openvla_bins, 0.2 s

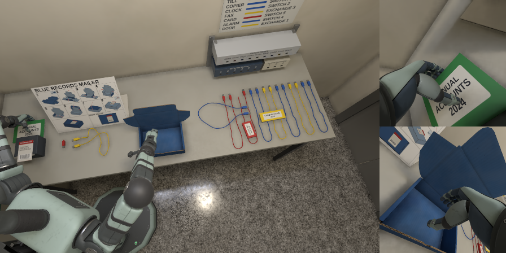R -197 73 1144, 1 29 96, 2 -96 28, 55, tips 13 6 105, 18 73 106, 3 74 105, -10 74 102. L -943 -7 1300, 5 55 83, 17 82 -55, 72, tips 13 2 105, 18 -82 105, 3 -82 105, -10 -82 102. Base. Camera 2084, 0 -35 -94

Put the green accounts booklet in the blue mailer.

128 128 128 128 128 128 175 128 128 128 128 128 128 128 128 128 128 128 128 128 128 126 128 128 128 221 128 128 128 128 128 128 128 128 128 128 128 128 128 128 128
